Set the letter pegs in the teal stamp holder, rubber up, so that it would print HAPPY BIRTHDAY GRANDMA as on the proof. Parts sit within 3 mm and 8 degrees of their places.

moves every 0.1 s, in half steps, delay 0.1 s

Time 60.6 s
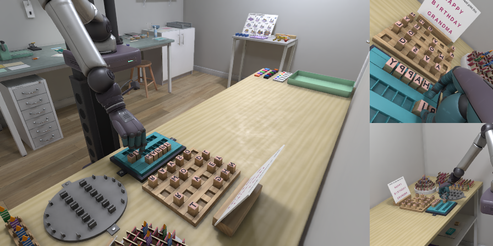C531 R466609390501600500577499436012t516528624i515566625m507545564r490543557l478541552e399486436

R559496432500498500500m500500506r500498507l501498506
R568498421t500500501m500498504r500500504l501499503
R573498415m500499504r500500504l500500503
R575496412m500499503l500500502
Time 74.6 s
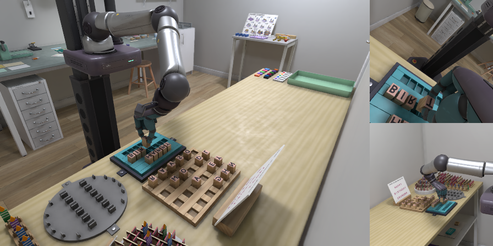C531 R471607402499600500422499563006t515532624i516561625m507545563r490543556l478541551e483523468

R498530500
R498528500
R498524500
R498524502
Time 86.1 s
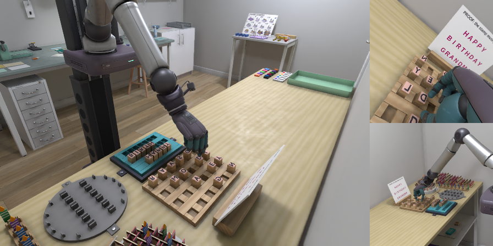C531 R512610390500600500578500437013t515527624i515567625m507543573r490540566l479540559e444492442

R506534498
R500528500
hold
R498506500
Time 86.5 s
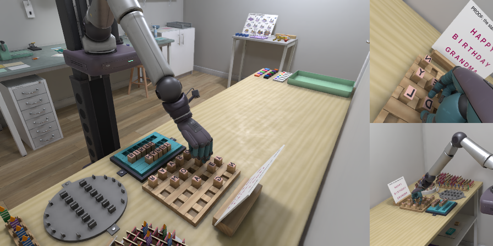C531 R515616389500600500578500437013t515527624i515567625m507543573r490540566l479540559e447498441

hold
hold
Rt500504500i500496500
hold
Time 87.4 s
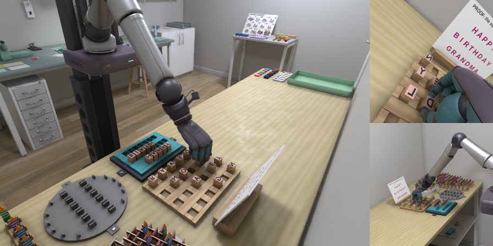C531 R515617388500600500578500437006t515531624i516562625m507543572r490540565l479540558e447498440

Rm500500497r500500497l501500497
R498492502t505537481i506464480m500500497r500500497
R500478502t506537481m500500497l501501498
R498460502m500500497r500500497l500500498
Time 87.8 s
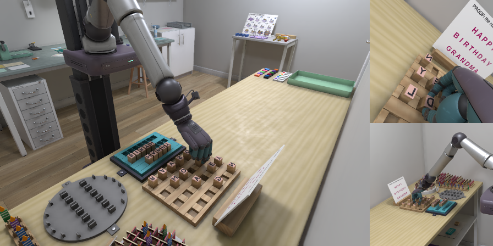C531 R515616389500600500578500437005t514533623i516562625m507544568r490540561l479540555e447497441

R498444502
R489440507m500500497r500501497l500500498
R475444514
R452460526
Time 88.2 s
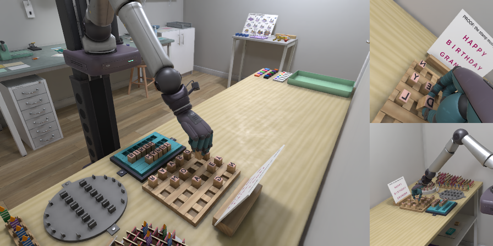C531 R515607389501600500578500437005t514533623i516562625m507544565r490541558l479540553e446492443

R427478538m500501498r500501498l500501498
R408492551
R393498558
R387500561t507537481r499502499l500501500
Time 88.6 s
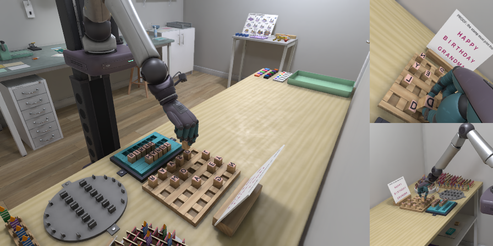C531 R499603397501600500578499437006t514533623i516562625m507545563r490542556l478541551e433481445

R387500561
R399500556
R418502548e428484496
R443504534e448494496
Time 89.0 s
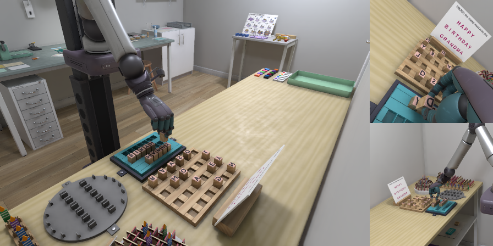C531 R483603406501600500578499437006t515533624i516562625m507545563r490543556l478542551e421477444

R466506519e470500494
R483506509e488502495
Re498502498
R498502502500498502500
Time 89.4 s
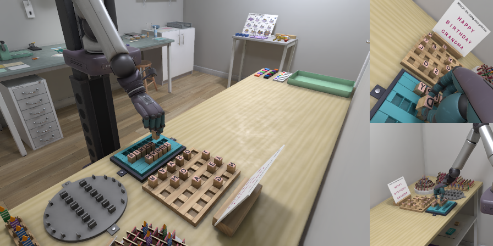C531 R477605410501600500578500437006t515533624i516562625m507545563r490543556l478542551e414476443

hold
hold
R498498500500500500500
R498504500500502500500
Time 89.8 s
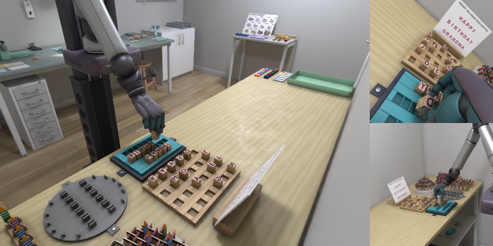C531 R477605410500600500579500438006t515533624i516562625m507545563r490543556l478542551e415476444

R498514500500504498500
R498526502498506498500
R498532500
R498534502
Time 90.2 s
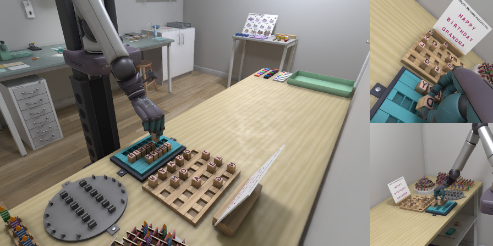C531 R477609410501600499577499436006t515533624i516562625m507545563r490543556l478542551e416479441

R498530500
R498526502
R498524502
R498524502e499524482
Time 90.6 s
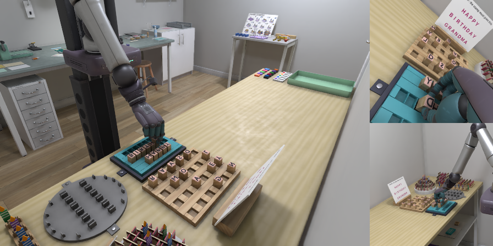C531 R477614409501600499577499436006t515533624i516562625m507545563r490543556l478542551e417483438

R498524502e499524482
R498522502e501522486
Re503516490
hold
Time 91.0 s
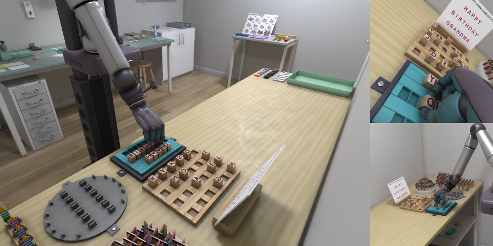C531 R477616409501600499577499436006t515533624i516562625m507545563r490543556l478542551e416486436

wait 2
R498504502t505529488i505472487
R498498502t501510497i501490497
R498498502t500499500i500501500
R498494502t500497500i501503500
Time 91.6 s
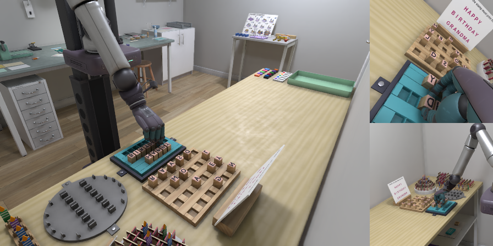C531 R477616410501600499577499436008t515531624i515563625m507545563r490543556l478542551e416485437

R496484502t501497500i501503500
R498470502t500498500
R502462496
R511462487t500498500m500500501
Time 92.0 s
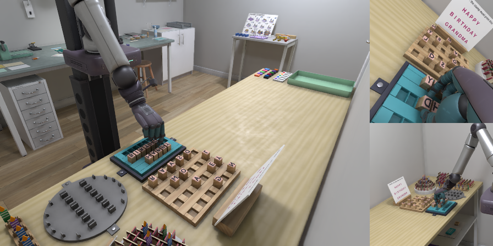C531 R477613410501600499577499436012t515529624i516566625m507545563r490543556l478542551e416483438

R527472468t500498500i499499500m500499505r500499502l500500503
R542486449i499500500m500498507r500498506l501498505
R558496430m499499507r500499504l501497504
R566498419500498500500m499500505r500499506l501498504
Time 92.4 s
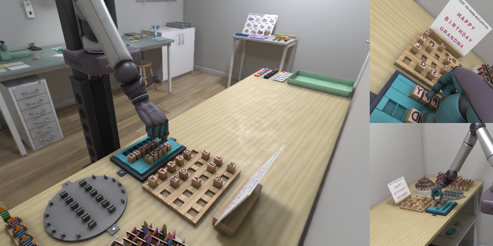C531 R483609401500600499577499436013t515527624i516566625m507543570r490542560l478540555e420482440

R571498411m500501504r500499505l501499503
R573498409500498500500m500500502r500498503
R573498409m500501502r500500502l500500502
R573498409500498500500r500500501
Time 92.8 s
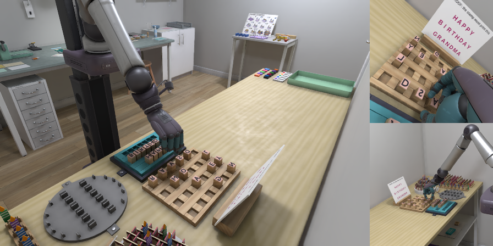C531 R496609385500600500577500437013t515527624i516567625m506543573r490540565l479539559e430489437

R571498411
R567498415
R558504428
R544514445
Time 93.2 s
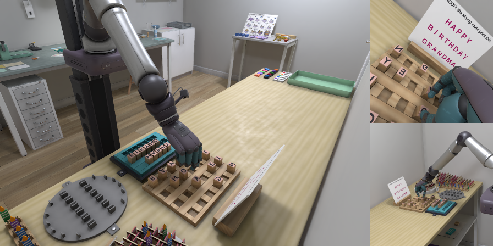C531 R508609370500600500578500437013t515527624i516567625m506544574r490540566l478539559e439500435

R529526466
R514534481
R504534494
R500528500
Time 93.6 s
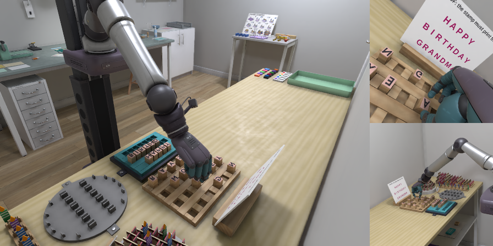C531 R512614365500600500578500437013t515527624i516567625m506544574r490540566l478539559e442509433

hold
R498506502500498500500
hold
hold
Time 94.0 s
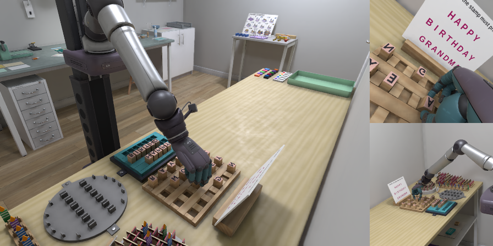C531 R512617365500600500578500438013t515527624i516567625m506544574r490540566l478539559e442510432

hold
Rt500503501i500497501
hold
Rt500504500i500495500
Rt500505500i500493500
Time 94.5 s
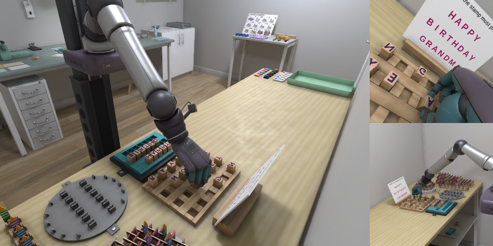C531 R512617365500600500578500438011t515529625i516565626m506544574r490540566l478539559e442510432

Rt500502499i500496499
Rt501517495i502483494m500500498r500500499l501500499
Rt503532487i506470485m500500497r500500497l501500497
Rt505541479i508462478m500500497
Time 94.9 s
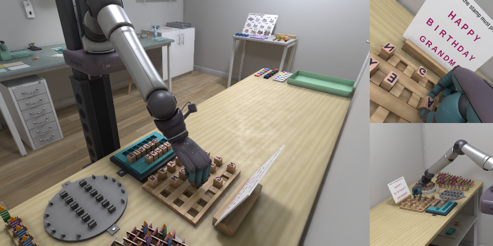C531 R512617365500600500578500438008t515530624i515562626m506544574r490540566l478539559e442510432

R500496502m500500497r500500497l501500497
R500484502t505541479i508462478m500500497r500500497l501501498
R500468502t505540480m500500497l501501498
R498446500m500500497r500500497l500500498
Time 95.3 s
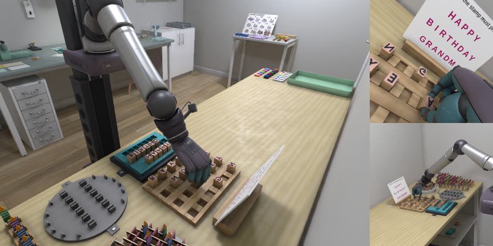C531 R512616365500600500578500438006t515532624i516561625m506544570r490540562l479539556e442510432

R498434502500502500500
R496434506500510500500m500500497r500501497l500500498
R493448513500518500500
R488470521500532500500m500500497r500501498l500501498
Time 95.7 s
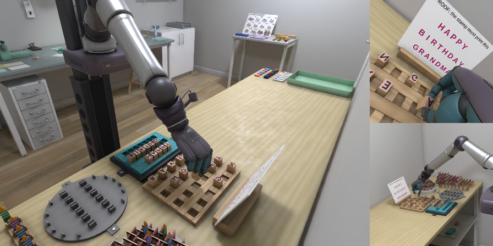C531 R512606365500600500577500437006t515531624i516561625m506544567r490540559l479540553e442502435

R484486529500546500500
R477498536500564502500
R473498542500578502500t506540479m500501498r500501499l500501499
R468498548500588502500
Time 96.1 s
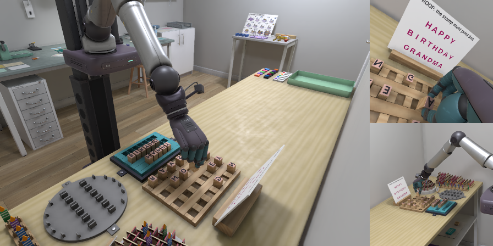C531 R509603371500600501554501416006t515531624i516561625m507545564r490541557l478541551e459493452

R466494550498592500500e651548672
R466494550498596500500e635578669
R468492550498596502500e609594651
R470494552498598502500e581598623
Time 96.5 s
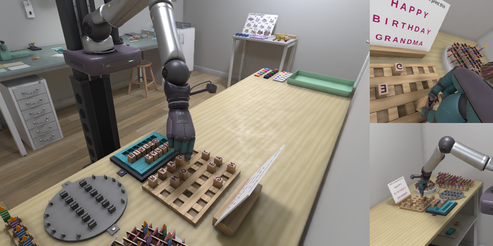C531 R504603378501600501509501400006t515532624i516561625m507545562r490542556l478541551e477499473

R468496552498596502500
R466498554498598502500
R464500553500596502500
R464502553502598502500
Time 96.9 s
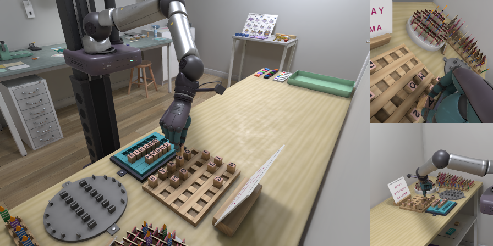C531 R499602387501600500452500412006t515532624i516561625m507545562r490542556l478541551e489513491

R464502553502596502500
R464504553502598502500
R464502553502596502500
R462502553502596500500
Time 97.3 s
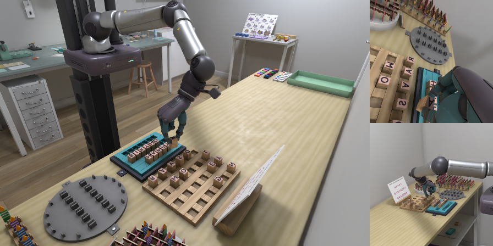C531 R492602397501600499408500460006t515532624i516561625m507545562r490542556l478541551e491522491

R462502551502596500500e493516457
R462502551504596500500e491514457
R464502549504594500500
R468500546504584500500
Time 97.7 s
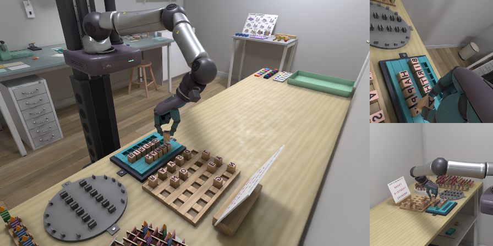C531 R487602406500600499401500516006t515532624i516561625m507545562r490542556l478541551e490523485

R473502540502572500500
R477506532502556500500
R482510525502542500500
R489514515502526498500
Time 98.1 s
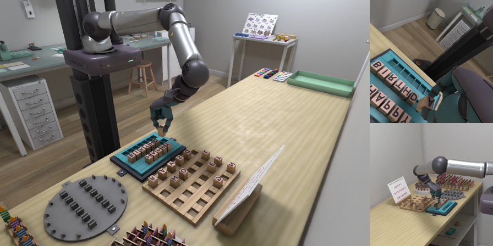C531 R482603413500600499417500555006t515532624i516561625m507545562r490542556l478541551e488522481

R493512508502514498500
R496508502
R496504500
hold
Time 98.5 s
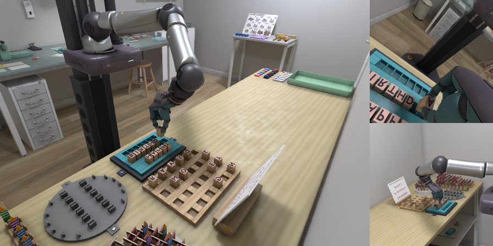C531 R482605414500600500422500562006t515532624i516561625m507545562r490542556l478541551e488522480

hold
hold
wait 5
R496510500500502502500
R494522500
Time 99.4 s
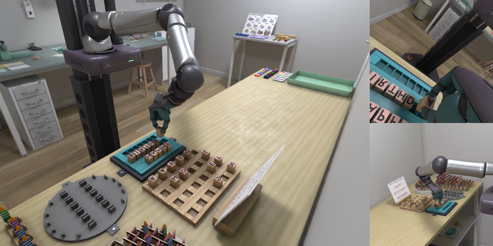C531 R482605414500600500422500563006t515532624i516561625m507545562r490542556l478541551e488523480

R494532500
R496534500t507539480r499501500
R498532502
R498528500
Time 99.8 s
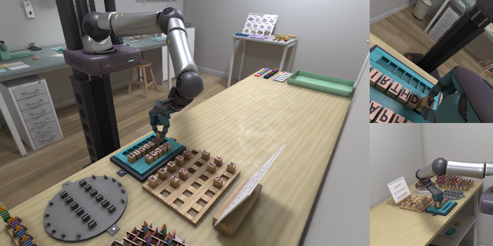C531 R481611414499600500422499563007t516532624i516561625m507545562r490543556l478541551e488526479

R498524500
R498524500
R498524500e500522498
R498526500
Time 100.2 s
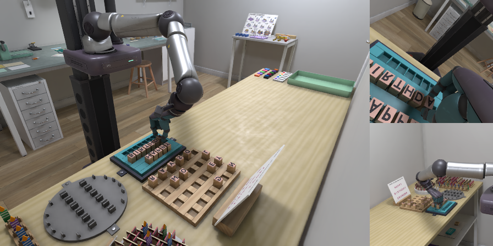C531 R481615414499600500422499563007t516532624i516561625m507545562r490543556l478541551e488528478

R498520500
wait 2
R496506500t504530487i506469485
R496500500t501511497i501489497
R496498500t500499500i500501500
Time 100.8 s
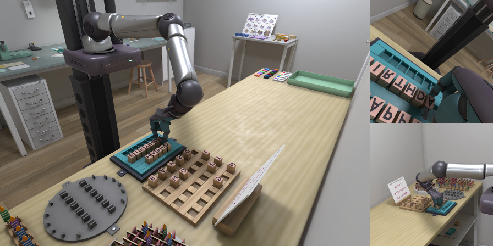C531 R481616414499600500422499563007t515532624i515562625m507545562r490543556l478541551e488530478

R496496502t500497500i500503500
R496482502t500495500i500504500
R496466502t500495500i500504500m500499505r500499502l500499504
R500452500500496500500i500502500m500498507r500498506l500499503
